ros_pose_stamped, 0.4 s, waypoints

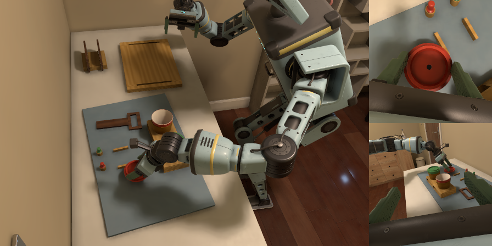R 465 -134 269, 16 98 -7, 99 -16 7, 110. L 669 372 65, 52 -28 -81, -47 -88 0, 75. Base. Camera 631 1048 1006, -12 -67 -73, -99 12 5
right_pose: {position: {x: 0.4651, y: -0.1336, z: 0.2686}, orientation: {x: -0.539, y: -0.494, z: -0.536, w: 0.422}}
right_gripper: {position: 0.1100}
left_pose: {position: {x: 0.6691, y: 0.3722, z: 0.0652}, orientation: {x: 0.922, y: -0.230, z: 0.302, w: 0.075}}
left_gripper: {position: 0.0749}
base: {forward: 0.0000, left: 0.0000, turn_left: 0.000}

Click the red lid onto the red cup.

right_pose: {position: {x: 0.4650, y: -0.1336, z: 0.2687}, orientation: {x: -0.539, y: -0.494, z: -0.536, w: 0.422}}
left_pose: {position: {x: 0.6115, y: 0.2945, z: 0.1697}, orientation: {x: 0.940, y: -0.136, z: 0.309, w: 0.045}}
left_gripper: {position: 0.0691}
base: {forward: -0.0001, left: 0.0002, turn_left: 0.000}
